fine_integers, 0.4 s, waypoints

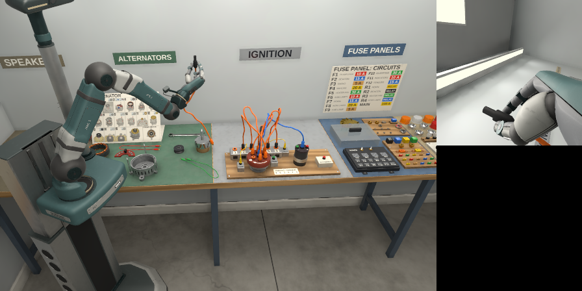R 291 596 1419, -30 75 59, 95 26 16, 5, tips 16 32 123, 16 60 126, 7 45 62. Base. Camera 879 -550 1895, -32 75 -58, 93 38 -2
29055,59565,141926,-4769,-8919,-12765,535,1635,3185,12342,1556,5953,12555,667,4487,6244,0,0,0

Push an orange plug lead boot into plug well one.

29051,59541,141937,-4763,-8926,-12762,0,1793,4444,11951,1765,4494,12024,664,4488,6259,12,0,0
